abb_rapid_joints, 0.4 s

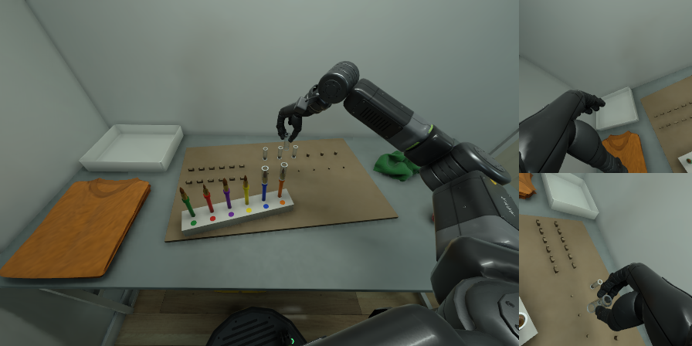R joints 75 55 -56 98 74 -74 12, 545 -266 1020, 0 -1 -100, 90 43 0, 11, tips 15 36 124, 24 62 125, 6 62 125, -10 41 57, -22 42 51. L joints 121 17 -52 59 63 -115 33, 524 152 1371, 0 0 -100, -100 0 0, 96, tips 15 12 123, 21 -106 124, 4 -106 125, -13 -107 122, -28 -104 102. Torso joints 285. Base. Head -17 44. Camera 94 -26 1376, 66 -21 -72, -29 -96 1
T_ROB_R: MoveAbsJ [75.2,55.1,-56.1,97.7,73.8,-74.2,12.1], vmax, fine, tool0;
T_ROB_R: g_MoveTo 11.0;
T_ROB_R: Set_thumb [15.4,35.7,124.0];
T_ROB_R: Set_index [23.7,61.5,125.1];
T_ROB_R: Set_middle [6.0,62.0,124.6];
T_ROB_R: Set_ring [-10.3,41.4,56.7];
T_ROB_R: Set_little [-21.9,41.7,51.5];
T_ROB_L: MoveAbsJ [121.2,17.3,-52.0,59.3,62.9,-115.1,33.2], vmax, fine, tool0;
T_ROB_L: g_MoveTo 96.0;
T_ROB_L: Set_thumb [15.0,12.0,123.1];
T_ROB_L: Set_index [21.1,-105.7,124.2];
T_ROB_L: Set_middle [4.0,-106.2,125.3];
T_ROB_L: Set_ring [-12.5,-106.9,121.5];
T_ROB_L: Set_little [-28.1,-104.4,102.2];
Set_torso [284.5];
Set_base [0.0,0.0,0.0];
Set_head [-17.1,43.7];

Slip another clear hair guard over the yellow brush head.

T_ROB_R: MoveAbsJ [79.7,50.5,-56.2,107.4,78.7,-79.1,15.0], vmax, fine, tool0;
T_ROB_R: g_MoveTo 0.0;
T_ROB_R: Set_thumb [16.3,46.2,120.7];
T_ROB_R: Set_index [22.9,56.4,123.6];
T_ROB_R: Set_middle [5.9,57.1,122.5];
T_ROB_R: Set_ring [-10.5,41.5,56.8];
T_ROB_R: Set_little [-21.7,42.3,50.7];
T_ROB_L: MoveAbsJ [121.1,17.3,-52.0,59.5,62.9,-115.1,33.3], vmax, fine, tool0;
Set_base [0.1,0.1,0.0];
